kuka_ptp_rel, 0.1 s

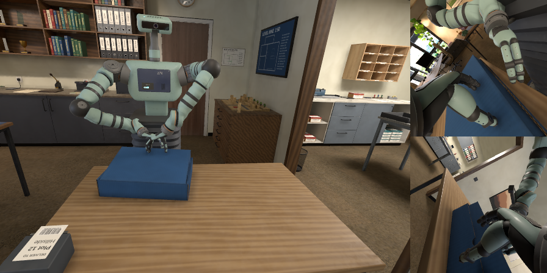R joints 52 33 -113 120 -21 -76 109, 271 20 101, 49 27 -83, 41 77 49, 70, tips 13 -2 105, 17 80 106, 4 81 105. L joints 97 34 -128 102 -1 10 76, 366 33 138, -1 0 -100, 9 100 0, 70, tips 12 2 104, 18 -80 106, 4 -80 105. Torso joints 371. Base. Camera 1305 133 566, -93 14 -35, 13 99 5

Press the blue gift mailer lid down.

R: GRIP(70.4)
L: PTP_REL {A1 -0.24, A2 -0.36, A3 -0.09, A4 -0.36, A5 -0.12, A6 0.03, A7 -0.14}
L: GRIP(69.6)
